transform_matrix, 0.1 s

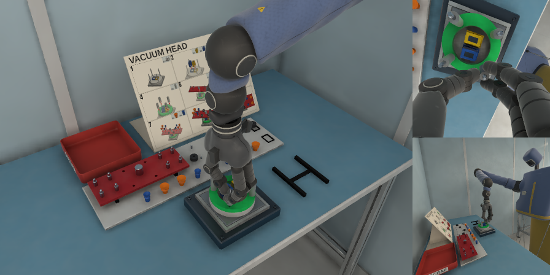R 604 -54 125, -2 -5 -100, -93 -36 4, 1, tips 0 -13 176, 15 12 178, -15 9 177. Base. Camera 101 261 755, 70 -35 -63, -45 -89 0
matrix: 0.365 -0.931 -0.021 0.604 -0.930 -0.363 -0.054 -0.054 0.043 0.039 -0.998 0.125; gripper: 0.001; thumb: 0.000 -0.013 0.176; index: 0.015 0.012 0.178; middle: -0.015 0.009 0.177
base: 0.000 0.000 0.000

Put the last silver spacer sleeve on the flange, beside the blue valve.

matrix: 0.365 -0.931 -0.019 0.603 -0.930 -0.363 -0.053 -0.054 0.043 0.037 -0.998 0.115; gripper: 0.000; thumb: 0.000 -0.007 0.174; index: 0.015 0.006 0.176; middle: -0.015 0.007 0.177
